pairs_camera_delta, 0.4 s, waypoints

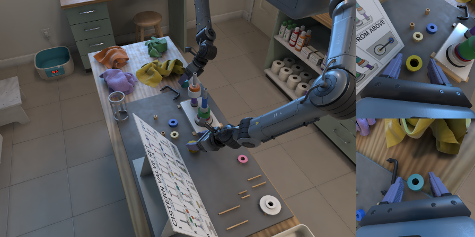R 34 -205 1388, -51 53 68, 52 -44 73, 64. L 70 91 1073, -54 14 83, 64 -57 52, 65. Base. Camera 1697, -2 -68 -73

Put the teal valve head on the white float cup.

R: position x=+0 y=+13 z=+8 rotation rx=+0.0 ry=+0.1 rz=-0.1 | L: position x=+0 y=+0 z=+0 | base forward=+0 left=+0 turn_left=+0.0
